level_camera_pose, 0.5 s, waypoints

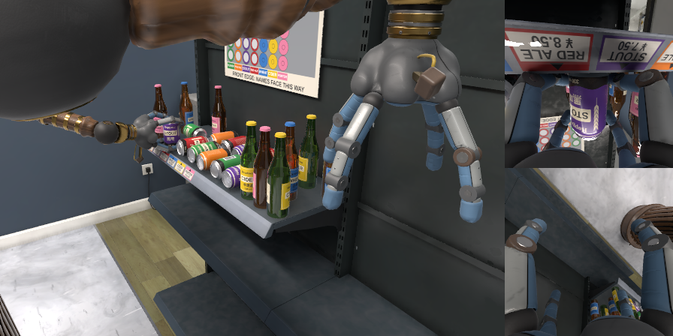R 189 203 468, 0 100 0, -57 0 82, 195, tips 0 -110 179, 109 0 179, 0 109 179, -109 0 179. L -319 442 1455, 67 20 72, -61 70 38, 99, tips 0 60 179, 59 -2 179, 3 -59 178, -58 1 178. Base. Camera 502, 0 38 92, 100 -1 0
R547551367500600500443500582195t500500500i500500500m500500500r500500500 L420611614567520572439570538099t500500500i500500500m500500500r500500500 B500500500

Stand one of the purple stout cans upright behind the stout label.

L420609614565531569434568532107t500504500i505502500m498495501r495499501
